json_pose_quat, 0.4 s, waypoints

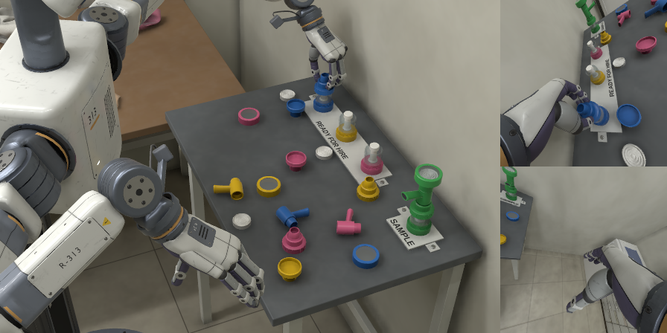R 400 -331 319, 0 0 -100, 100 0 0, 96, tips 15 -12 123, 21 106 124, 4 106 125, -13 107 122, -28 104 102. L 512 548 88, 2 -2 -100, -80 60 -3, 27, tips 16 -25 124, 24 -67 125, 5 -67 125, -10 -43 56, -22 -42 51. Base. Camera 561 -1046 1186, -11 74 -66, 99 14 -1
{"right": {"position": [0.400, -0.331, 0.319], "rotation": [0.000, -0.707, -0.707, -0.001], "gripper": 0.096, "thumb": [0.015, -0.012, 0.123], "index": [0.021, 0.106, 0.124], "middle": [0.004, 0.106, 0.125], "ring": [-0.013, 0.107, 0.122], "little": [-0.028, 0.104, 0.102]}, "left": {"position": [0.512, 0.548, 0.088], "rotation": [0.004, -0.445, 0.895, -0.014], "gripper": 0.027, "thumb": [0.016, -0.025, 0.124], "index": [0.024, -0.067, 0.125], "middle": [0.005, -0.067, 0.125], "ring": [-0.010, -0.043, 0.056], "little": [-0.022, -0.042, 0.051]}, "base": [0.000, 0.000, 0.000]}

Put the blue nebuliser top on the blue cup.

{"right": {"position": [0.400, -0.329, 0.320], "rotation": [0.000, -0.707, -0.707, 0.000]}, "left": {"position": [0.513, 0.548, 0.086], "rotation": [-0.004, -0.082, 0.996, -0.017], "gripper": 0.013, "thumb": [0.016, -0.046, 0.118], "index": [0.022, -0.056, 0.122], "middle": [0.005, -0.057, 0.121], "little": [-0.021, -0.040, 0.053]}}
